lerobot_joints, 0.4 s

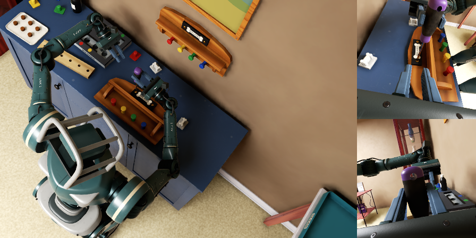R joints 50 5 -46 69 -48 48 -85, 525 144 208, -1 98 22, 100 0 3, 36. L joints 87 50 -84 56 -38 90 -88, 551 268 179, -8 -82 -57, -100 9 0, 20. Torso joints 334. Base. Camera -149 -333 1671, 39 12 -91, 61 -78 16
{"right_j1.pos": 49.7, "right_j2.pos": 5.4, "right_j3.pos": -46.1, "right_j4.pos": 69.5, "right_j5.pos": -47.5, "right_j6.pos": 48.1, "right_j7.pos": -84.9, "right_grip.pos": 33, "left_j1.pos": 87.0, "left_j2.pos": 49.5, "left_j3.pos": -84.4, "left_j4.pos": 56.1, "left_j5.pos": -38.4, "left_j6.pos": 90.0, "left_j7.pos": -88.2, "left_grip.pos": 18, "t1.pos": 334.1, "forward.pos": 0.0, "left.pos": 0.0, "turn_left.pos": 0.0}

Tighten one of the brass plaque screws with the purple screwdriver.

{"right_j1.pos": 45.5, "right_j2.pos": 8.3, "right_j3.pos": -48.0, "right_j4.pos": 79.1, "right_j5.pos": -52.8, "right_j6.pos": 33.3, "right_j7.pos": -82.0, "right_grip.pos": 0, "left_j1.pos": 87.0, "left_j2.pos": 49.3, "left_j3.pos": -84.4, "left_j4.pos": 55.7, "left_j5.pos": -38.4, "left_j6.pos": 90.2, "left_j7.pos": -88.3, "left_grip.pos": 18, "t1.pos": 333.9, "forward.pos": 0.1, "left.pos": 0.0, "turn_left.pos": 0.0}
